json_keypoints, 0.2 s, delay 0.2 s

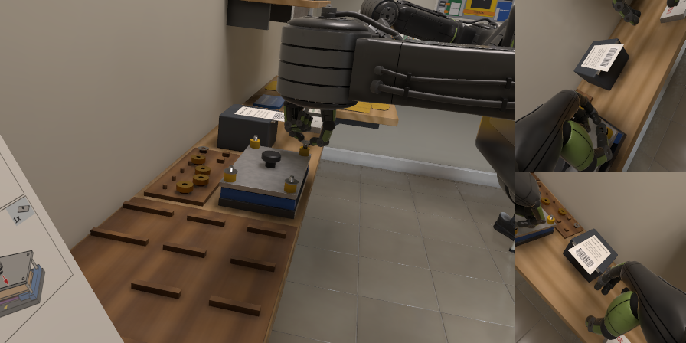R 384 -365 113, 0 0 -100, 97 26 0, 43, tips 15 18 125, 24 75 126, 6 76 125, -10 40 66, -22 39 60. L 388 -147 63, 3 3 -100, -86 51 -1, 6, tips 18 -31 106, 18 -61 108, 6 -44 66, -10 -41 59, -21 -41 54. Base. Camera 330 717 327, 15 -92 -35, -98 -20 10
{"right": {"points": [383.8, -365.0, 232.6, 353.5, -373.3, 112.7, 414.0, -357.3, 112.6], "thumb": [15.1, 18.0, 124.7], "index": [23.8, 75.3, 125.6], "middle": [6.1, 75.7, 125.5], "ring": [-9.8, 40.2, 66.3], "little": [-21.6, 38.9, 59.7]}, "left": {"points": [384.7, -150.3, 182.5, 377.1, -140.3, 62.4, 399.8, -153.7, 62.7], "thumb": [17.8, -31.1, 106.5], "index": [17.9, -61.1, 107.7], "middle": [6.4, -43.9, 66.0], "ring": [-9.6, -41.1, 59.5], "little": [-21.5, -40.8, 53.6]}, "base": [0.0, 0.0, 0.000]}

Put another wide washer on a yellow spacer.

{"right": {"points": [383.9, -365.1, 232.6, 353.6, -373.4, 112.6, 414.1, -357.4, 112.5], "thumb": [15.2, 18.0, 124.7], "index": [23.8, 76.0, 125.5], "middle": [6.0, 75.9, 125.3], "little": [-21.4, 38.8, 59.7]}, "left": {"points": [393.0, -146.4, 185.7, 377.9, -140.2, 66.3, 398.2, -152.2, 65.4], "thumb": [17.6, -32.2, 105.6], "index": [18.0, -58.4, 106.2], "middle": [6.4, -43.9, 65.9], "ring": [-9.7, -41.2, 59.3], "little": [-21.1, -40.4, 54.0]}, "base": [0.1, 0.0, 0.000]}
